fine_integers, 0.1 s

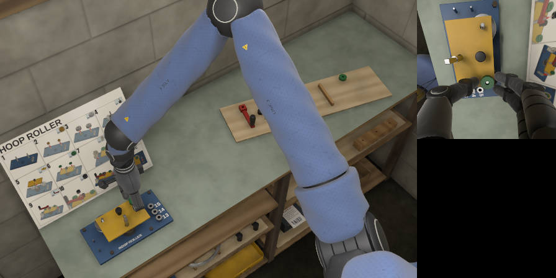R 610 -582 82, 0 0 -100, 43 -90 0, 30, tips 0 -27 177, 15 26 178, -15 25 178. Base. Camera 376 228 1407, 0 -62 -79, -100 2 -2
61050,-58241,8150,30636,6916,4,2990,0,-2674,17665,1517,2589,17829,-1517,2544,17786,0,0,0

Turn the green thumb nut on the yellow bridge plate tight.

61075,-58250,8131,30646,6883,4,2031,0,-2194,17666,1517,2028,17752,-1517,2144,17786,-5,-4,-2
